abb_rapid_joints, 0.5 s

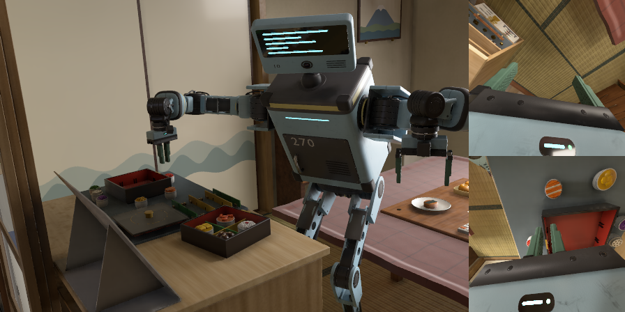R joints 125 90 -86 111 -87 98 -60, 400 -500 145, -1 0 -100, 99 -15 -1, 16. L joints 141 92 -92 125 -81 105 -132, 355 445 188, 0 0 -100, -25 97 0, 110. Torso joints 336. Base. Camera 1615 773 613, -77 -59 -26, -59 80 -6
T_ROB_R: MoveAbsJ [125.3,89.8,-85.6,111.1,-86.8,97.6,-59.6], vmax, fine, tool0;
T_ROB_R: g_MoveTo 16.1;
T_ROB_L: MoveAbsJ [141.4,92.3,-91.9,125.0,-80.6,104.7,-131.7], vmax, fine, tool0;
T_ROB_L: g_MoveTo 110.0;
Set_torso [336.4];
Set_base [0.0,0.0,0.0];

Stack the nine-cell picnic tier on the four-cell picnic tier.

T_ROB_R: MoveAbsJ [127.5,96.4,-86.0,108.7,-87.3,99.7,-62.5], vmax, fine, tool0;
T_ROB_L: MoveAbsJ [141.7,92.2,-91.7,124.9,-80.4,105.1,-131.6], vmax, fine, tool0;
Set_torso [334.1];
Set_base [0.1,-0.1,0.0];
